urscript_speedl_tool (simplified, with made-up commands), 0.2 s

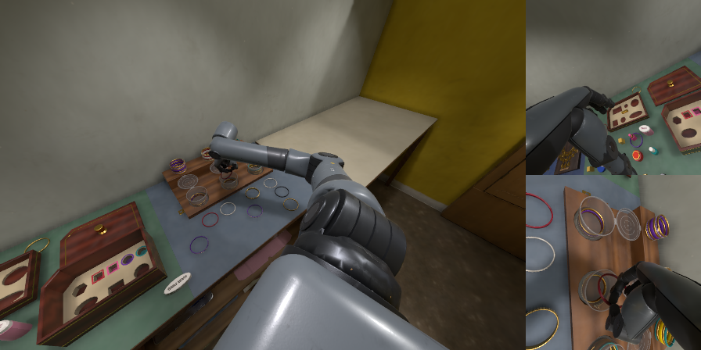R -140 532 602, 44 86 24, -89 40 21, 0, tips 17 37 107, 24 51 109, 6 45 64, -14 42 56. L -554 247 -18, 0 100 0, 81 0 -59, 96, tips 17 13 122, 29 -106 123, 6 -107 125, -18 -107 121. Base. Head -54 43. Camera 630, 0 68 73, 100 0 0

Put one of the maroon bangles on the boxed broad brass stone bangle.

right: speedl(in_tool([0.000, 0.000, 0.000, 0.00, 0.00, 0.00]), a=5)
right: rq_move(255)
right: set_thumb([0.000, 0.000, 0.000])
right: set_index([0.000, 0.000, 0.000])
right: set_middle([0.000, 0.000, 0.000])
right: set_ring([0.000, 0.000, 0.000])
left: speedl(in_tool([0.000, 0.000, 0.000, 0.00, 0.00, 0.00]), a=5)
left: rq_move(0)
left: set_thumb([0.000, 0.000, 0.000])
left: set_index([0.000, 0.000, 0.000])
left: set_middle([0.000, 0.000, 0.000])
left: set_ring([0.000, 0.000, 0.000])
set_base([0.000, 0.000, 0.00])
set_head([0.00, 0.00])
